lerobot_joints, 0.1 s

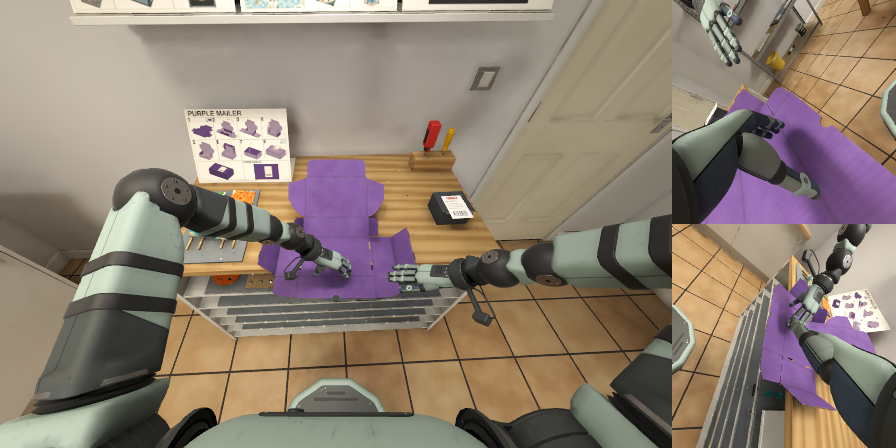R joints 147 37 -8 133 -10 -6 -91, 357 -218 969, -1 -3 -100, 45 89 -3, 24, tips 47 87 63, 23 121 81, 4 126 89, -15 122 82. L joints 110 10 26 94 -11 -18 -89, 447 14 891, 1 -1 -100, 4 100 -1, 81, tips 13 10 103, 18 -88 105, 4 -90 106, -11 -90 102. Torso joints 791. Base. Head 0 50. Camera 117 -1 1521, 65 0 -76, 0 -100 0
{"right_j1.pos": 146.9, "right_j2.pos": 37.1, "right_j3.pos": -7.8, "right_j4.pos": 132.6, "right_j5.pos": -9.6, "right_j6.pos": -6.5, "right_j7.pos": -91.1, "right_grip.pos": 30, "right_thumb_x.pos": 46.7, "right_thumb_y.pos": 87.1, "right_thumb_z.pos": 62.5, "right_index_x.pos": 22.7, "right_index_y.pos": 120.8, "right_index_z.pos": 81.4, "right_middle_x.pos": 3.7, "right_middle_y.pos": 126.2, "right_middle_z.pos": 89.1, "right_ring_x.pos": -14.6, "right_ring_y.pos": 121.6, "right_ring_z.pos": 82.0, "left_j1.pos": 109.5, "left_j2.pos": 9.7, "left_j3.pos": 25.7, "left_j4.pos": 94.4, "left_j5.pos": -10.9, "left_j6.pos": -18.4, "left_j7.pos": -88.6, "left_grip.pos": 100, "left_thumb_x.pos": 12.8, "left_thumb_y.pos": 10.2, "left_thumb_z.pos": 103.3, "left_index_x.pos": 17.6, "left_index_y.pos": -88.2, "left_index_z.pos": 104.5, "left_middle_x.pos": 3.6, "left_middle_y.pos": -90.3, "left_middle_z.pos": 105.7, "left_ring_x.pos": -10.9, "left_ring_y.pos": -90.3, "left_ring_z.pos": 101.6, "t1.pos": 791.1, "forward.pos": 0.0, "left.pos": 0.0, "turn_left.pos": 0.0, "pan.pos": 0.1, "tilt.pos": 50.1}

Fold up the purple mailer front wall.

{"right_j1.pos": 147.1, "right_j2.pos": 37.1, "right_j3.pos": -8.0, "right_j4.pos": 132.7, "right_j5.pos": -9.7, "right_j6.pos": -6.5, "right_j7.pos": -91.2, "right_grip.pos": 30, "right_thumb_x.pos": 46.8, "right_thumb_y.pos": 87.0, "right_thumb_z.pos": 62.6, "right_index_x.pos": 21.9, "right_index_y.pos": 120.7, "right_index_z.pos": 81.3, "right_middle_x.pos": 3.9, "right_middle_y.pos": 129.1, "right_middle_z.pos": 85.2, "right_ring_x.pos": -14.6, "right_ring_y.pos": 121.7, "right_ring_z.pos": 81.9, "left_j1.pos": 109.6, "left_j2.pos": 9.7, "left_j3.pos": 25.8, "left_j4.pos": 94.6, "left_j5.pos": -10.9, "left_j6.pos": -18.2, "left_j7.pos": -88.6, "left_grip.pos": 100, "left_thumb_x.pos": 13.0, "left_thumb_y.pos": 10.1, "left_thumb_z.pos": 103.5, "left_index_x.pos": 17.7, "left_index_y.pos": -90.3, "left_index_z.pos": 104.3, "left_middle_x.pos": 3.1, "left_middle_y.pos": -90.0, "left_middle_z.pos": 105.8, "left_ring_x.pos": -10.8, "left_ring_y.pos": -90.2, "left_ring_z.pos": 101.7, "t1.pos": 791.0, "forward.pos": 0.3, "left.pos": 0.3, "turn_left.pos": 0.0, "pan.pos": 0.3, "tilt.pos": 50.0}
